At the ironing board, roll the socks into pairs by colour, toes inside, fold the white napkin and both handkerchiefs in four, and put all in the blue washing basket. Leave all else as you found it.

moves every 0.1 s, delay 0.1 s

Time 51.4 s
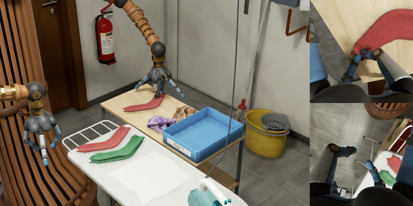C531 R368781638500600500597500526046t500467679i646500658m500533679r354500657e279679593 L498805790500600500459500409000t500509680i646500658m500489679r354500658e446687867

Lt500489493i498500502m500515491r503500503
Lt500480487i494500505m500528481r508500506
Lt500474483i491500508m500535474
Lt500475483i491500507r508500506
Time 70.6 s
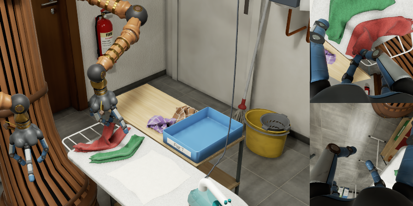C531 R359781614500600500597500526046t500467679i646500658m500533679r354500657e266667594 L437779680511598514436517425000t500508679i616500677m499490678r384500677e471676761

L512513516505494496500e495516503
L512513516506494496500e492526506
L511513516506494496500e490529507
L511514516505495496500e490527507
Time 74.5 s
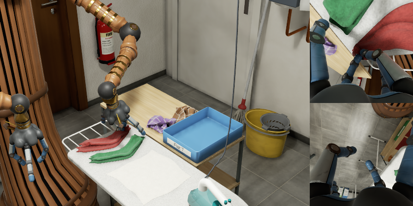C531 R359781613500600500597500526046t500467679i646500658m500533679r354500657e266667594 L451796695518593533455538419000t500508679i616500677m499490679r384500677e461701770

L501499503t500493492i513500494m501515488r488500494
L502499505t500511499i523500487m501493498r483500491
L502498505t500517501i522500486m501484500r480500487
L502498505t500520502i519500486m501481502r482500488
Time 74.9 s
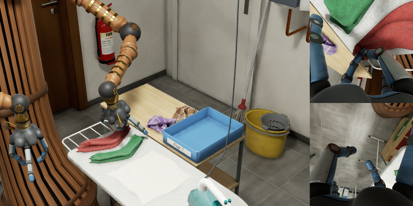C531 R359781613500600500597500526046t500467679i646500658m500533679r354500657e266667594 L452796696518593533456538419011t500516677i635500666m500486676r368500668e462701771

L502497505t500512501i511500491m500486503r486500489
L502496505t500504500m500495502
L502495504t500499500
L501491504499500500500
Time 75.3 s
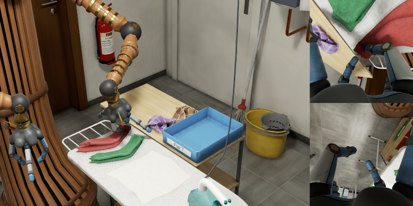C531 R359781613500600500597500526046t500467679i646500658m500533679r354500657e266667594 L453794698518593533455538419036t500528679i646500658m500473679r355500658e462701773

L500487504498500501500e506493506
L502479506496501503500e509490514
L503472509494502504500e511489523
L507469515493503504500e512488533
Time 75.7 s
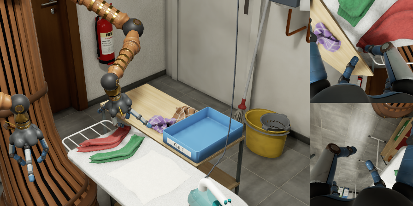C531 R359781613500600500597500526046t500467679i646500658m500533679r354500657e266667594 L454785700515595527453531417034t500527679i646500657m500473679r354500658e467697780

L510469520492505505500e512488540
L514470526492505506500e510488547
L517473531492505506500e507487552
L521476537492505506500e502487557
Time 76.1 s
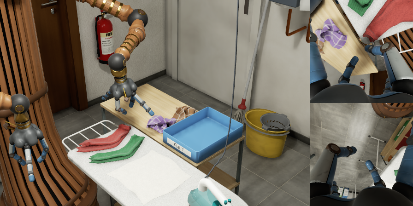C531 R359781614500600500597500526046t500467679i646500658m500533679r354500657e266667594 L460773710510599513444516419034t500527679i646500657m500473679r354500658e471691802

L523480540493505506500e498488560
L523485541493505506500e493490557
L522490538494504505500e491492550
L517494529496502503500e492494534
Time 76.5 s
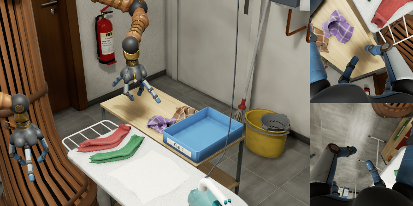C531 R359781614500600500597500526046t500467679i646500658m500533679r354500657e266667594 L470766726502600502437503422034t500527679i646500657m500473679r354500658e469686829

L510498518498501502500
L504499508
hold
hold
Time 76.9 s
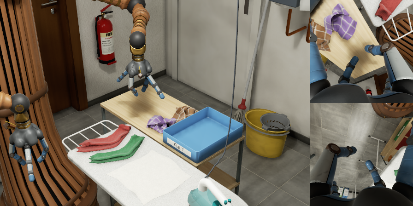C531 R359781614500600500597500526046t500467679i646500658m500533679r354500657e266667594 L473765730500600500436500423034t500527679i646500657m500473679r354500658e467686834

hold
R504499504t500503500m500497500
R510499507500501500500t500509500m500491500
R520499511501501500500t500503499m500496499r501500501
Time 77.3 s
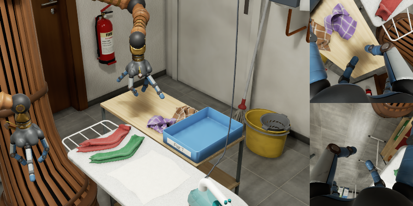C531 R361781615500600500597500525040t500471679i646500658m500530679r354500657e268668594 L472765730500600500437500423034t500527679i646500657m500473679r354500658e467685834

R529500515t500510495i496500504m500485493r505500504
R535500517501500501500t500504500i501500500m500496500r500500501
R538500520t500502501
R538500520501501500500t500500502m500502503
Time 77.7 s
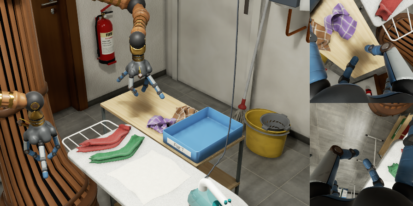C531 R376782621499600502597500525026t500477678i645500658m500522678r356500659e283675591 L473765730500600500437500423034t500527679i646500657m500473679r354500658e467685834

R537501520t500504498i499500500m500493497r500500501
R535501519501501500500t500513494i496500503m500481490r506500505 L499499502
R534501518t500501500i501500499m500498499r501500500e540512500
R533501516501500499500t500503499i502500498m500495498r502500501e538509501
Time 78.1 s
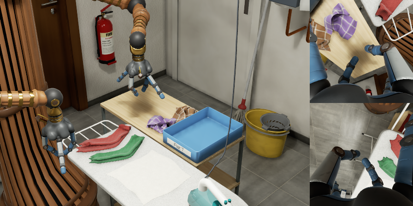C531 R392782629499600504597500523006t500485675i639500664m500511673r361500663e300681590 L473765731500600500437500423034t500527679i646500657m500473679r354500658e467685834

R532502516501500499500t500493504i507500494m500511506r497500497
R531503515501501500500i505500496
R530504515501501500500
R529504514i503500497
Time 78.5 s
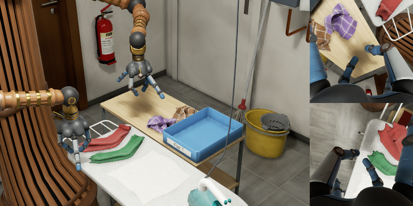C531 R407784636498600506597500522022t500479679i644500659m500521678r363500665e315686592 L473765731500600500437500423034t500527679i646500657m500473679r354500658e467685834

R528506514501500499500r494500495
R528514514
R527523513e532514513
R519527510r495500496e525514512
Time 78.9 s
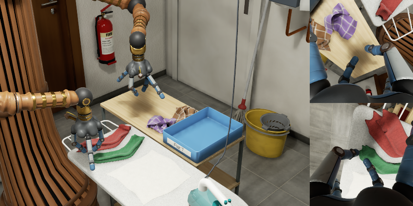C531 R420791641498600507597500522024t500478679i646500657m500522679r361500663e329691596 L473765731500600500437500423034t500527679i646500657m500473679r354500658e467685834

R510525505r495500496e514513510
R503519502r495500496
R499511500r496500496
R498505501r497500497
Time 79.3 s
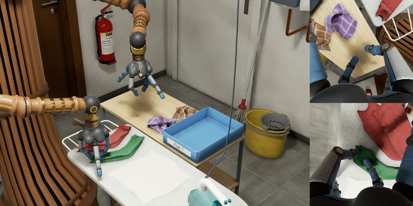C531 R423799643499600507597500522024t500478679i646500657m500522679r356500660e332696599 L473765731500600500437500423034t500527679i646500657m500473679r354500658e467685834

hold
hold
R499501500t500503500m501498500
R500502500t500505500m501496500
R500502501
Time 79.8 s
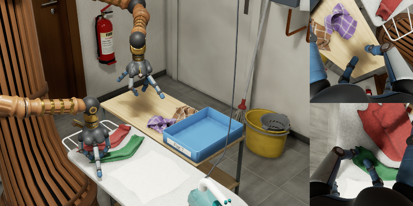C531 R423800643499600507597499522021t500480679i646500657m500520678r354500658e332696599 L473765731500600500437500423034t500527679i646500657m500473679r354500658e467685834

R501501501t500505500m500496501
R501501501t500505500m500496501
R502501501t500505500m500502501
R502502501t500505500
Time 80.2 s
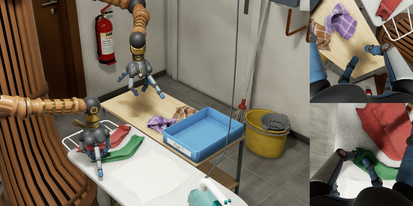C531 R424800643500600507597499522010t500486679i646500657m499515678r354500658e334696600 L473765731500600500437500423034t500527679i646500657m500473679r354500658e467685834

R502501501t500505500
R502501501t500501499m500502501
R502501501t500508494i497500503m500488494r503500503
Rt500516489i493500506m500476486r508500506
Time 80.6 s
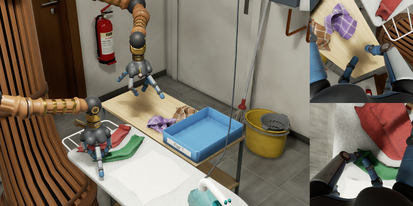C531 R425800643499600507598499522005t500490679i646500657m500515677r354500658e335696600 L473765731500600500437500423034t500527679i646500657m500473679r354500658e467685834

Rt500522485m500470479
Rt500521486i492500506r508500506
Ri492500506r508500506
R499497500i492500506r508500505
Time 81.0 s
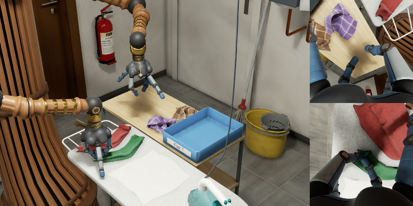C531 R426800643499600507597499522000t500492677i638500664m500511676r363500665e335696600 L473765731500600500437500423034t500527679i646500657m500473679r354500658e467685834

R499495500i492500505r508500505
R500492501i492500505r508500505
R500490501i492500505r508500505
R500488501i492500505r509500505
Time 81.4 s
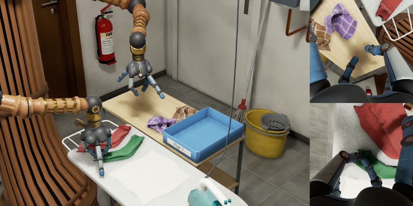C531 R426798644499600507597499522000t500492677i628500671m500511676r373500671e335695599 L473765731500600500437500423034t500527679i646500657m500473679r354500658e467685834

R500487500i492500504r509500504
R500487500r507500504
R499489501i496500502
R499494501i496500502e505495499
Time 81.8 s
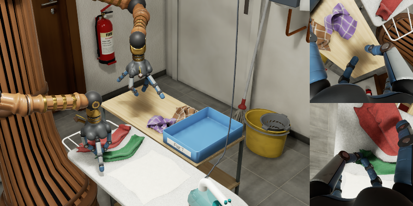C531 R426793644499600507597499522000t500492677i619500676m500511676r382500676e334693598 L473765731500600500437500423034t500527679i646500657m500473679r354500658e467685834

hold
Rr501500500
hold
R499499500
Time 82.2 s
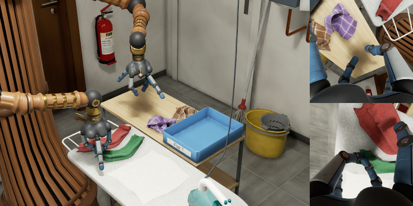C531 R426792644499600507597499522000t500492677i616500677m500511676r385500677e335692598 L473765731500600500437500423034t500527679i646500657m500473679r354500658e467685834

hold
R500498500500500502500
R501497501499500504500
R503495501498500506500
R504494502498500508500
